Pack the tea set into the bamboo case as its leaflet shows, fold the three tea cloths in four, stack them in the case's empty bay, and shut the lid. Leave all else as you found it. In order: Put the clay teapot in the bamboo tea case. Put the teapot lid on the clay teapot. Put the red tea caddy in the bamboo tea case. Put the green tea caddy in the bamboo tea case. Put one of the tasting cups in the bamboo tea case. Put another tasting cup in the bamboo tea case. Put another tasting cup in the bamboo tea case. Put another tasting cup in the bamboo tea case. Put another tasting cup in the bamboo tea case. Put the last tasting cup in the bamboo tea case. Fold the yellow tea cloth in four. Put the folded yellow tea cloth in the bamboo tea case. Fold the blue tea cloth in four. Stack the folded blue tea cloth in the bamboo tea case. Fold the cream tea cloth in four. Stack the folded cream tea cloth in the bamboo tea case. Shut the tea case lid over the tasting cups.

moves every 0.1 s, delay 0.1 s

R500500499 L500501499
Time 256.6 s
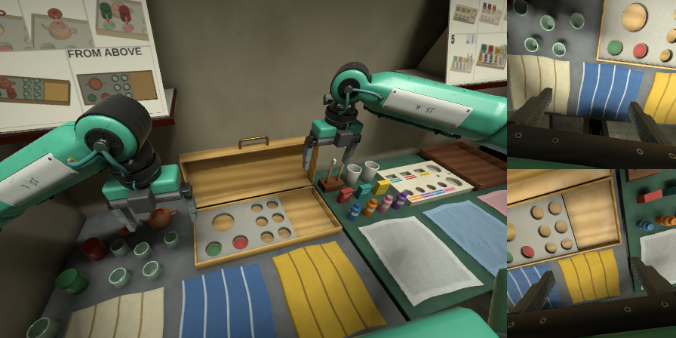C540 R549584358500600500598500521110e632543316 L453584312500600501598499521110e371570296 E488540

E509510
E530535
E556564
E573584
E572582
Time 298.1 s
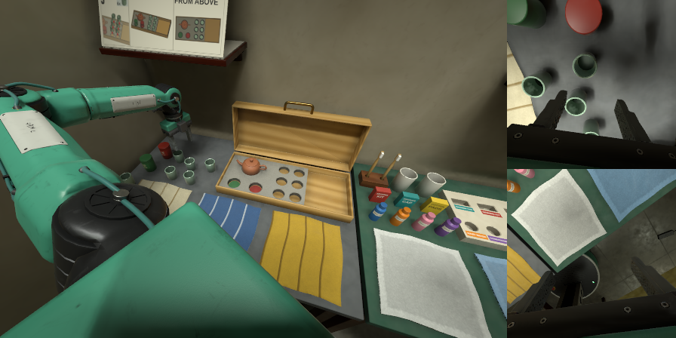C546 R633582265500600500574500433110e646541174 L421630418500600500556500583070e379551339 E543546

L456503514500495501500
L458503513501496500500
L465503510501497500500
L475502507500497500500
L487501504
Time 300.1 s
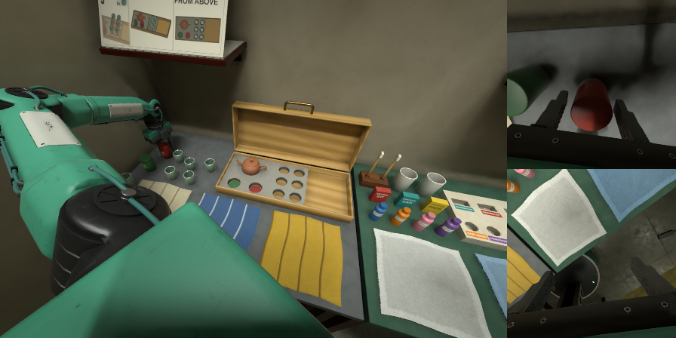C546 R633582265500600500574500433110e646541174 L396646426500600500548500588067e381553342 E543546

hold
L500500499500500500497
hold
L500500499500500500497
hold
L500500499500500500497
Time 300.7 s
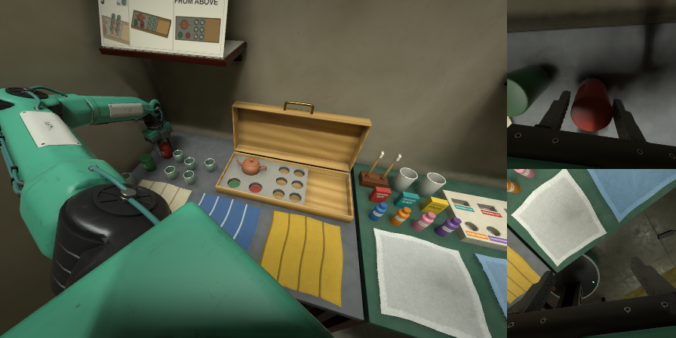C546 R633582265500600500574500433110e646541174 L396646426499600500548500588061e381553342 E543546

hold
L500501499500500500497
hold
L499500499500500500497
hold
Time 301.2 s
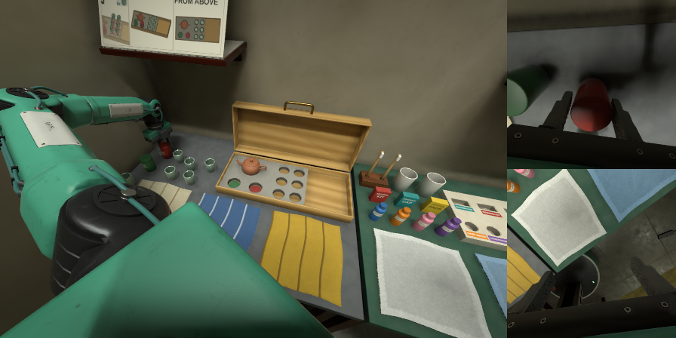C546 R633582265500600500574500433110e646541174 L396646426499600500548500588055e381553342 E543546

L500500499500500500497
hold
L500501500501500500497
hold
hold
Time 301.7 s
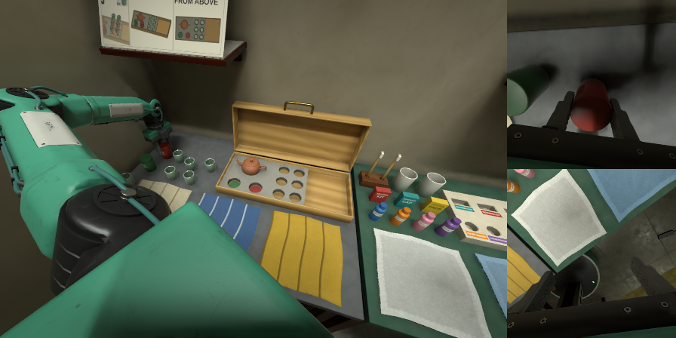C546 R633582265500600500574500433110e646541174 L396646426499600500548500588049e381553342 E543546

L500501499500500500497
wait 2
L500493499
L500485498
L500474498
L502468497e492494490
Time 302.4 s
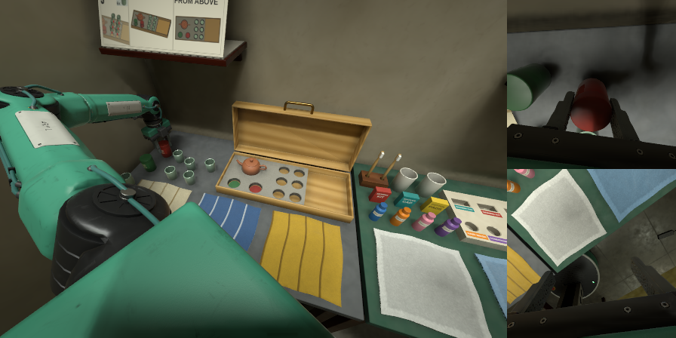C546 R633582265500600500574500433110e646541174 L396642426499600500548500588049e381552341 E543546

L505468494e491496489
L511473491
L521483483
L532492477
L538497473
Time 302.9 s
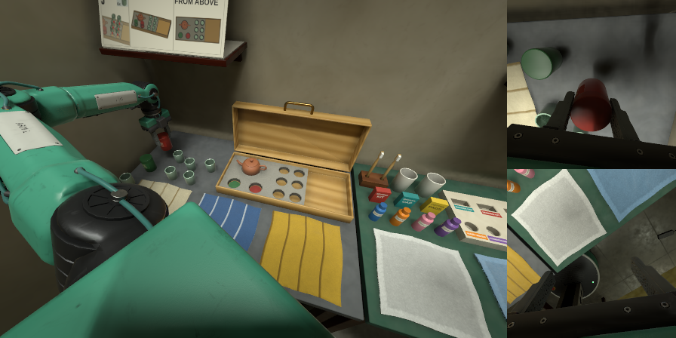C546 R633582265500600500574500433110e646541174 L401629422499600500548500588049e377549336 E543546

L539499472
L539499471
L539499471
L540499472
L540500472
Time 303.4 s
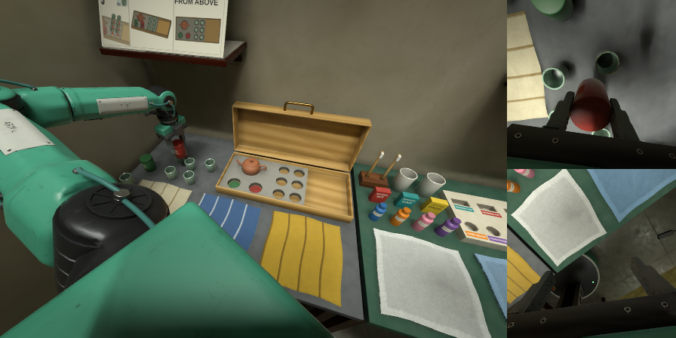C546 R633582265500600500574500433110e646541174 L421628408499600501548500588049e375546333 E543546

L541500475e503505505
L542501478e505510509
L543502480
L544502481
L544502481
